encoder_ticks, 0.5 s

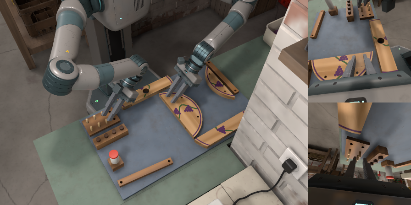R joints 100 42 -125 134 -103 109 2, 424 -383 853, 2 -70 -71, 100 2 0, 26. L joints 84 23 -99 106 -86 46 -21, 520 -99 830, -9 -58 -81, -99 16 0, 30. Torso joints 632. Base. Camera 1107 -698 1966, -44 37 -81, 65 76 -1
3191,2523,626,3576,873,3289,2072,26,3007,2307,918,3250,1065,2574,1814,30,632,0,0,2048

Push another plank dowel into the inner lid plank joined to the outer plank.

3181,2522,622,3565,871,3289,2077,26,2992,2293,903,3236,1056,2575,1813,30,630,0,0,2048
